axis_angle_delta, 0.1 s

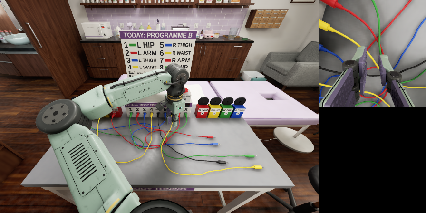R 647 -66 86, 1 -2 -100, -90 -45 0, 18. Base. Head 0 39. Camera 242 0 511, 78 0 -63, 0 -100 0

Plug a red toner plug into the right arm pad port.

position: -1.0 -6.5 -0.3; rotation: -0.05 0.00 -1.00 10.5
base: 0.0 0.0 0.0
